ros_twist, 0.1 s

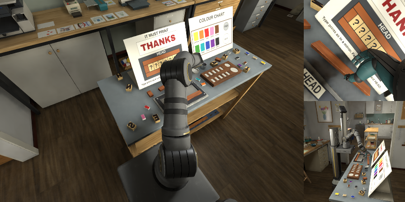R 494 -331 44, 0 0 -100, 99 13 0, 42, tips 13 12 105, 18 66 106, 3 67 105. Base. Camera 3 121 666, 51 -30 -80, -50 -86 0

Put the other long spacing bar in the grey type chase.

twist: {linear: {x: 0.000, y: 0.000, z: -0.062}, angular: {x: 0.00, y: 0.00, z: 0.00}}
gripper: {position: 0.030}
thumb: {thumb_x: 0.000, thumb_y: 0.000, thumb_z: 0.000}
index: {index_x: 0.000, index_y: 0.000, index_z: 0.000}
middle: {middle_x: 0.000, middle_y: 0.000, middle_z: 0.000}
cmd_vel: {linear: {x: 0.000, y: 0.000}, angular: {z: 0.00}}
